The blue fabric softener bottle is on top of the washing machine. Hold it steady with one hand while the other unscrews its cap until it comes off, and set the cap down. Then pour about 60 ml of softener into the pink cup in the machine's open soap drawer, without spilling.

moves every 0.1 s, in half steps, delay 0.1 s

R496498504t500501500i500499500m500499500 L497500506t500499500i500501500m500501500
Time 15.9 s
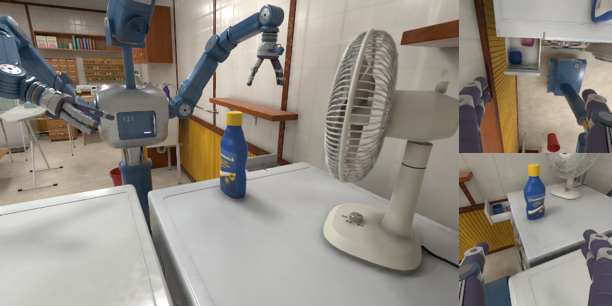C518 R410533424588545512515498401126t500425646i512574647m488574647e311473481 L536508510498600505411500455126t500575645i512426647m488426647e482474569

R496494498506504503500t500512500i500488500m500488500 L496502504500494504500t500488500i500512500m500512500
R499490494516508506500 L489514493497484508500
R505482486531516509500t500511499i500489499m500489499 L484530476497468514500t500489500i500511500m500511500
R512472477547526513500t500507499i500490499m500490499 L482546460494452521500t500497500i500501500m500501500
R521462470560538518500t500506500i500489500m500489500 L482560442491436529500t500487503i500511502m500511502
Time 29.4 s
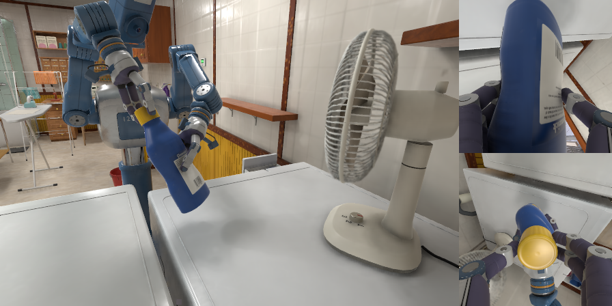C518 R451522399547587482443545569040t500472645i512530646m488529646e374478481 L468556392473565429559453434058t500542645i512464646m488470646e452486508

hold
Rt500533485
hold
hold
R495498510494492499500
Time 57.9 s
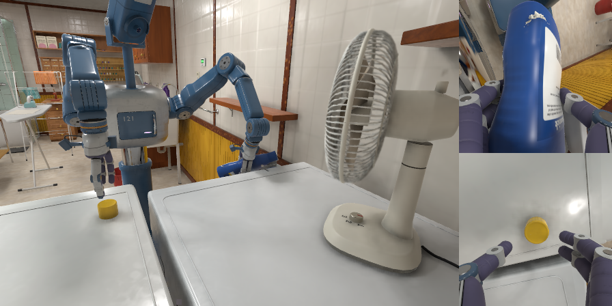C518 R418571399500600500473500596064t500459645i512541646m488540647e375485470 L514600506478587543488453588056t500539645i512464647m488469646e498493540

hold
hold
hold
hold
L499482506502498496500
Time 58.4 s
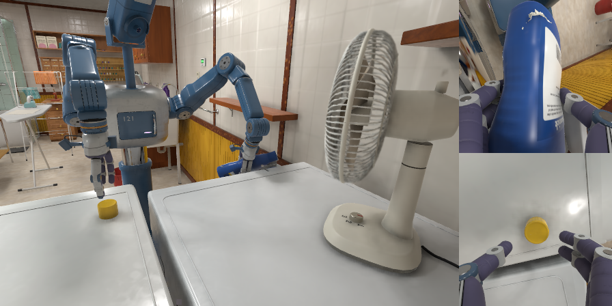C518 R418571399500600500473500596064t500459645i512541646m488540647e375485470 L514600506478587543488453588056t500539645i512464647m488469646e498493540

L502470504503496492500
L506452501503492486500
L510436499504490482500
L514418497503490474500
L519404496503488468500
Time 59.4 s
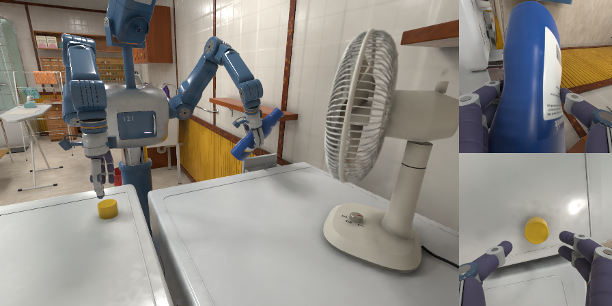C518 R417571399500600500473500596064t500459645i512541646m488540647e375485470 L527564502514588545453466582056t500539645i512464647m488469646e483477546

L560424482498496458500
L567440473498500458500
L572454465498504462500
L575472457500508464500
L575492453503512466500
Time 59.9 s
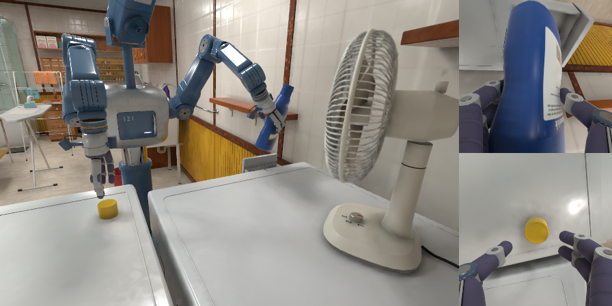C518 R417571399500600500473500596064t500459645i512541646m488540647e375485470 L546548493546578543443488582055t500539645i512464647m488469646e478476541

L570510449505512470500
L564524444503512472500
L553540449502512476500
L543546456504510480500
L528546467503508486500
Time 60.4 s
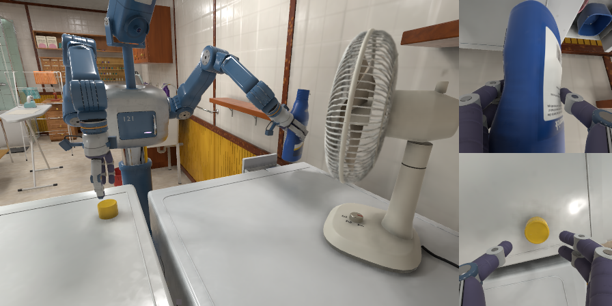C518 R418571399500600500473500596064t500459645i512541646m488540647e375485470 L564553479566563540449498586055t500539645i512464647m488469646e481487525

L516544478501506490500
L505534490499504494500
L498522500498502496500
L495510506500500498500
L495502508
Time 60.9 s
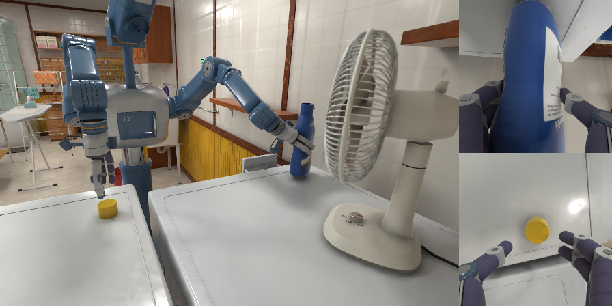C518 R418571399500600500473500596064t500459645i512541646m488540647e375485470 L569566472573557538453501588055t500539645i512464647m488469646e483496516

hold
hold
hold
hold
hold
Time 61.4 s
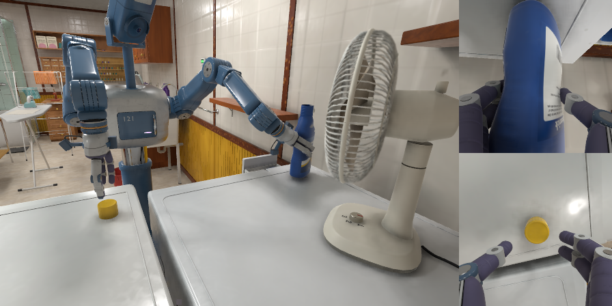C518 R418571399500600500473500596064t500459645i512541646m488540647e375485470 L569566472573557539453501588055t500539645i512464647m488469646e484497516

L493492507
hold
L493490505500500498500
hold
hold
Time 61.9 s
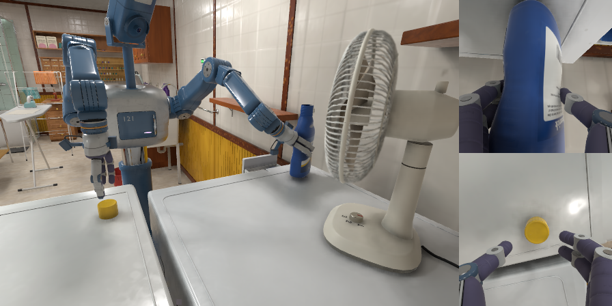C518 R418571399500600500473500596064t500459645i512541646m488540647e375485470 L569566472573557538453501588055t500539645i512464647m488469646e483497516

hold
L495494510
L495498510
L495502508
L493502507
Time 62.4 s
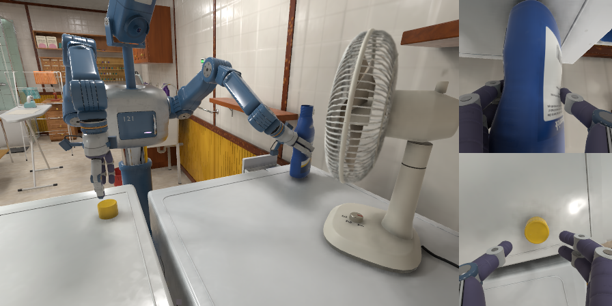C518 R418571399500600500473500596064t500459645i512541646m488540647e375485470 L569567472573557538453501588055t500539645i512464647m488469646e483497515

L493502507
L495502508
L495502508
L495502508
L495492508
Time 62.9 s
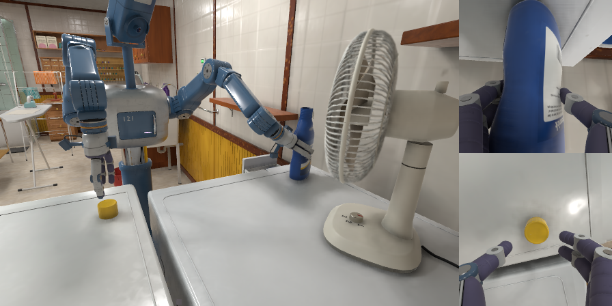C518 R417571399500600500473500596064t500459645i512541646m488540647e375485470 L569569472573556538453501588055t500539645i512464647m488469646e484498515

R497498506
hold
hold
hold
hold
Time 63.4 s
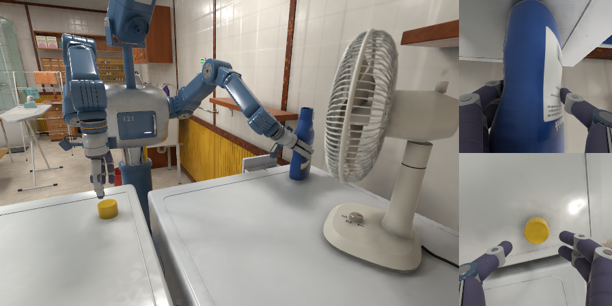C518 R417571399500600500473500596064t500459645i512541646m488540647e375485470 L569569472573557539453501588055t500539645i512464647m488469646e484498515

L497496508t500468491i500526494m500524493
Lt500486498i500511498m500510498
L495496510t500501500i500499500m500499500
Lt500503500i500497500m500497500
Lt500504500i500496500m500496500
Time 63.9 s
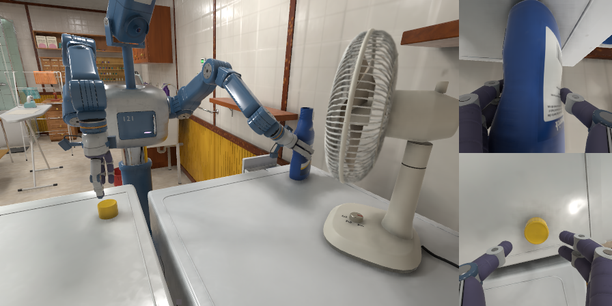C518 R417571399500600500473500596064t500459645i512541646m488540647e375485470 L569569472573556538453501588059t500541645i512462647m488467647e484498515

Lt500509500i500492500m500487500
Li500492500m500486500
Lt500503500i500495500m500489500
Lt500501500i500496500m500494500
L494494503t500508500i500490500m500490500
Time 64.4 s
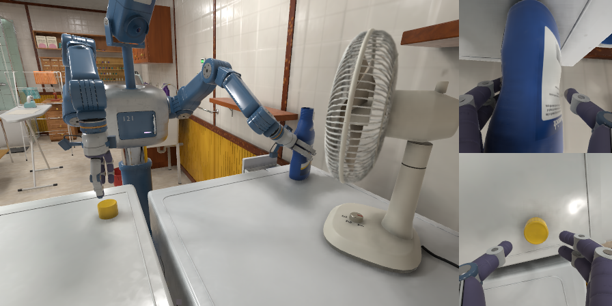C518 R417571400500600500473500596064t500459645i512541646m488540647e375485470 L569569472573556538453501588078t500549645i512454647m488453647e484498515

L486488501
L474478495m500493500
L465470490
L455464483
L452462481
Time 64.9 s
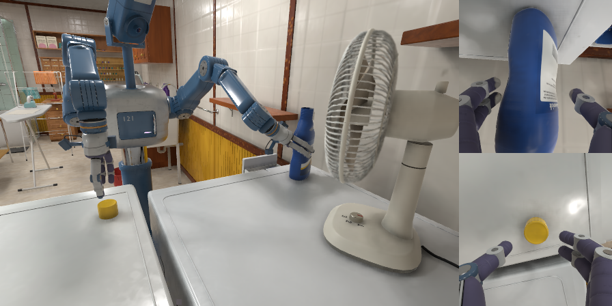C518 R417571400500600500473500596064t500459645i512541646m488540647e375485470 L563564469573556538453501588095t500557645i512444647m488444647e480496514

L452458481
L456452481502504498500
L461446484504506498500
L467444489506508497500
L477454492506506497500
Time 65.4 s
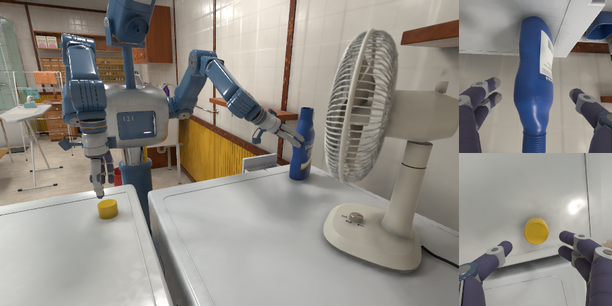C518 R417571400500600500473500596064t500459645i512541646m488540647e375485470 L552552462575555537456499590096t500557645i512444647m488444647e470490512

L486466497504504498500
L494482501502504498500
L498492504
L497498506500500500500
L497498506
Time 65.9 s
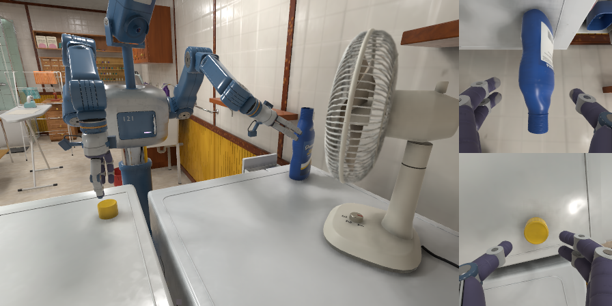C518 R417571400500600500473500596064t500459645i512541646m488540647e375485470 L550546461577552536459497591096t500557645i512444647m488444647e466487513

hold
hold
hold
hold
hold
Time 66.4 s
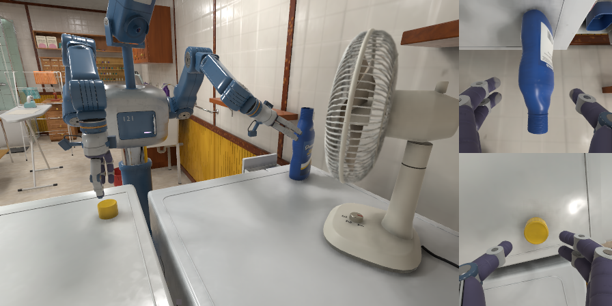C518 R417571400500600500473500596064t500459645i512541646m488540647e375485470 L549546461577553536459497591096t500557645i512444647m488444647e466488513

hold
hold
hold
hold
hold
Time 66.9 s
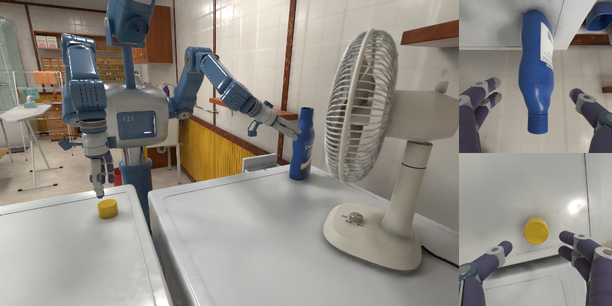C518 R417571400500600500473500596064t500459645i512541646m488540647e375485470 L549546461577553536459497591096t500557645i512444647m488444647e466488513

hold
hold
hold
hold
hold
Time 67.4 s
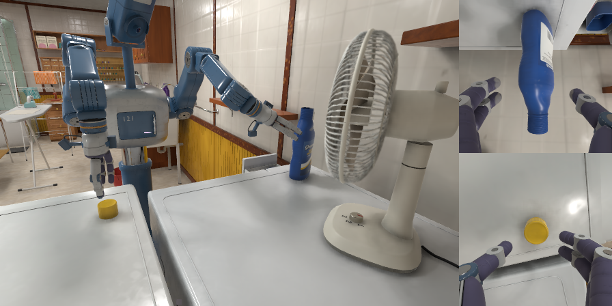C518 R417571400500600500473500596064t500459645i512541646m488540647e375485470 L549546461577553536459497591096t500557645i512444647m488444647e466488513

done
